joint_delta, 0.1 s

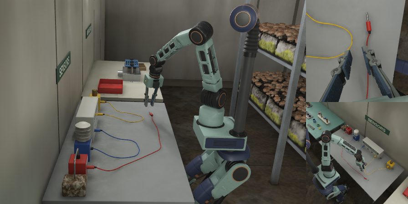R joints -45 21 -86 129 21 38 17, 344 -239 116, 9 -24 -97, -94 -34 0, 28. Torso joints 266. Base. Camera 508 1724 802, -9 -94 -33, -100 7 6

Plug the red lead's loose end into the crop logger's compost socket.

R636508573484520486470500
